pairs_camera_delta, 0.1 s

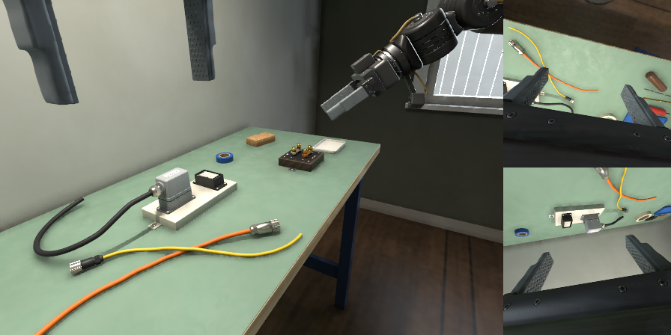R 162 -120 576, -77 56 30, -14 30 -94, 110. L -77 -69 204, 4 92 39, -55 35 -76, 110. Camera 370, -4 -92 -39

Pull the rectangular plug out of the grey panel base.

R: position x=-53 y=+20 z=+10 rotation rx=+0.8 ry=-0.7 rz=+0.3 | L: position x=+0 y=+0 z=+0
